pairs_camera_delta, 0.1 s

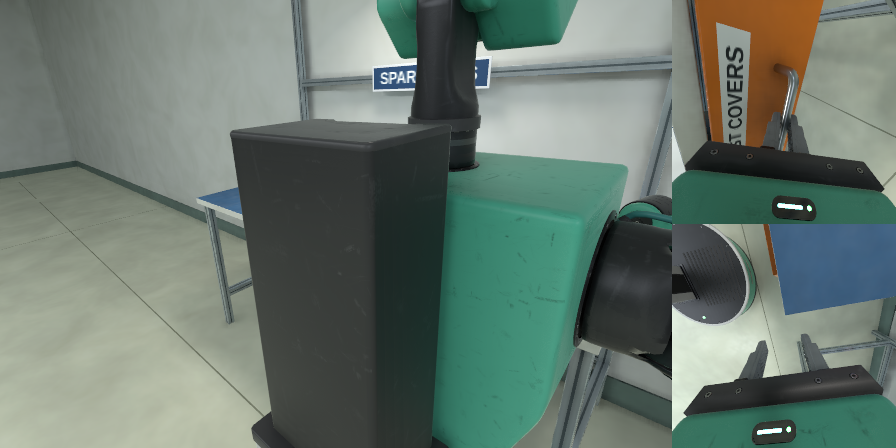R 556 183 714, 4 94 35, 69 -28 66, 50. L 281 299 993, 59 30 75, -35 93 -9, 12. Base. Camera 1332, -5 -93 -36

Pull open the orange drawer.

R: position x=+0 y=+0 z=+0 rotation rx=-0.1 ry=+0.0 rz=+0.0 | L: position x=-5 y=+3 z=-5 rotation rx=-0.1 ry=+0.0 rz=+0.0 grip=-12 | base forward=+0 left=+0 turn_left=+0.0
